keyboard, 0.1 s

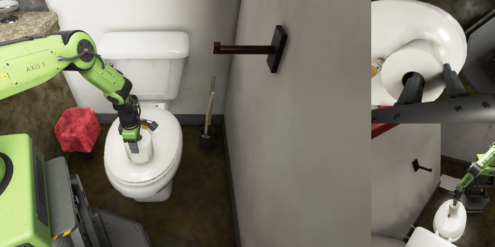R -202 732 592, 0 100 0, -3 0 -100, 41. Camera 1276, 0 72 70, 100 1 0

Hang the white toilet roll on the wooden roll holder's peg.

> r7 x2
